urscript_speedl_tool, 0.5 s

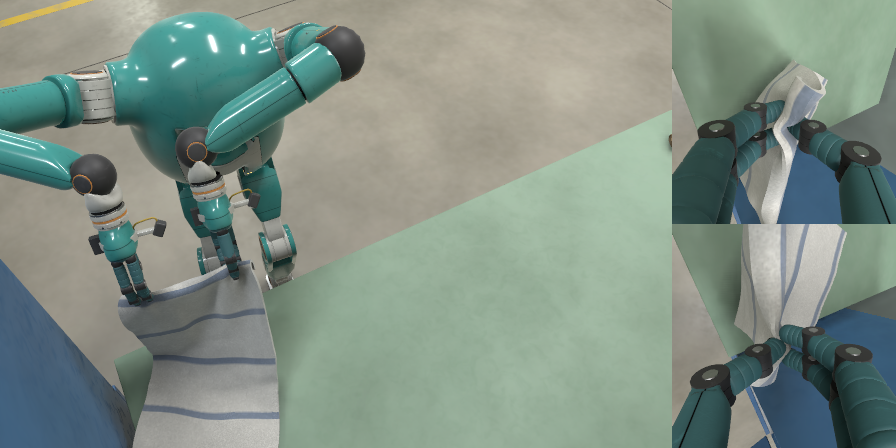R -383 926 545, 16 89 -44, 27 -46 -84, 0, tips 0 -7 145, 12 4 146, -12 5 147. L -224 931 600, 17 84 -51, 30 -54 -79, 0, tips 0 10 146, 12 -4 147, -12 -4 146. Base. Camera 1971, -3 80 60, 100 4 0

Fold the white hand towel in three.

speedl(in_tool([0.017, 0.051, -0.105, -0.15, 0.00, 0.17]), a=5) # right
rq_move(254) # right
set_thumb([0.000, 0.000, 0.000]) # right
set_index([0.000, 0.000, 0.000]) # right
set_middle([0.000, 0.000, 0.000]) # right
speedl(in_tool([0.009, 0.087, -0.082, -0.11, -0.11, 0.15]), a=5) # left
rq_move(255) # left
set_thumb([0.000, 0.000, 0.000]) # left
set_index([0.000, 0.000, 0.000]) # left
set_middle([0.000, 0.000, 0.000]) # left
set_base([0.000, 0.000, 0.000])
